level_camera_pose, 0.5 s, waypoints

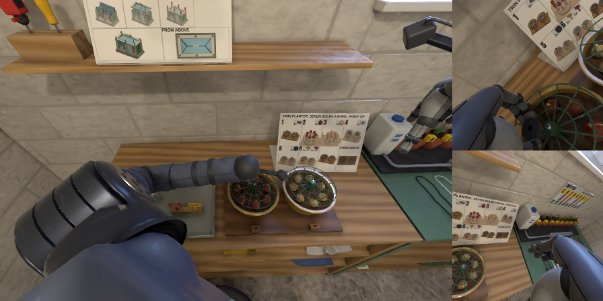R 364 237 269, 0 100 0, 68 0 73, 96, tips 15 -12 123, 21 106 124, 4 106 125, -13 107 122, -28 104 102. L 94 588 397, -1 100 0, -24 0 -97, 25, tips 15 -26 124, 24 -67 125, 7 -65 125, -10 -42 56, -22 -42 51. Base. Head 43 47. Camera 775, 0 73 68, 100 0 0
R591559317500600500568500573096t500500500i500500500m500500500r500500500l500500500 L523647349499600500476500403025t500500500i500500500m500500500r500500500l500500500 B500500500 E500500

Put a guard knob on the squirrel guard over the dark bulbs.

L528648348500600501465501406010t501488497i499507498m500505498l501500500
